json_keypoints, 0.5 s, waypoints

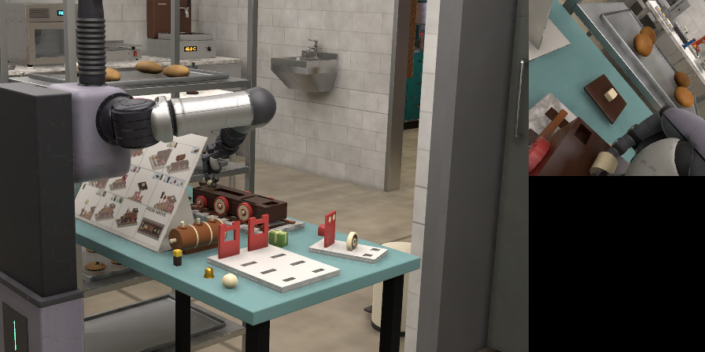R 466 82 86, 1 3 -100, 6 100 3, 6, tips 13 26 104, 13 52 106, 6 38 54, -8 35 49. Base. Camera -897 -1678 615, 65 73 -22, 75 -66 2
{"arm": {"points": [464.8, 78.3, 206.4, 464.8, 68.9, 86.0, 466.3, 95.0, 86.8], "thumb": [12.6, 26.0, 104.5], "index": [13.0, 51.7, 105.7], "middle": [5.8, 37.8, 53.8], "ring": [-8.4, 34.9, 48.6]}, "base": [0.0, 0.0, 0.000]}

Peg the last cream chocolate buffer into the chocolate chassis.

{"arm": {"points": [465.2, 77.8, 205.9, 464.8, 62.5, 85.3, 467.0, 100.5, 86.5], "thumb": [12.4, 17.0, 104.5], "index": [13.0, 61.6, 105.7], "middle": [5.8, 37.8, 56.8], "ring": [-8.4, 33.9, 51.6]}, "base": [0.2, 0.1, 0.000]}
